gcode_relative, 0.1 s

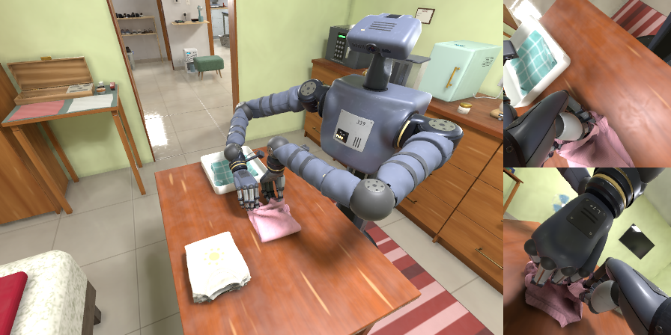R 475 -92 52, 16 49 -85, 26 82 52, 0, tips 16 37 124, 21 50 126, 3 45 124, -13 47 121, -27 49 109. L 382 -62 51, 15 49 -86, 25 82 52, 0, tips 13 -42 124, 22 -50 125, 4 -53 125, -13 -47 122, -27 -49 109. Base. Camera 858 382 679, -49 -63 -60, -79 62 0

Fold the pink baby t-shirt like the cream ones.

T2 G91 G1 X0.1 Y0.3 Z-0.7
